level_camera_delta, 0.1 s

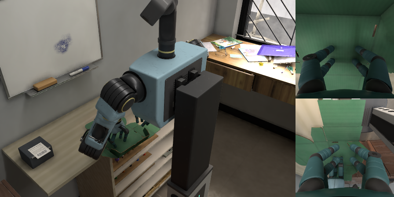R -32 934 1191, -23 95 -23, 70 0 -71, 24, tips 18 -20 131, 19 20 131, -19 20 131, -19 -20 131. L -164 997 1109, 1 100 0, -70 1 -71, 48, tips 19 32 131, 19 -32 131, -19 -34 132, -19 27 131. Base. Camera 1865, 0 55 84, 100 0 0

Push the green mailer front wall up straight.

R499501500500500500501t500500500i500500500m500500500r500500500 L474504497499497500498t500499500i500501500m500500501r500500500 B500500500
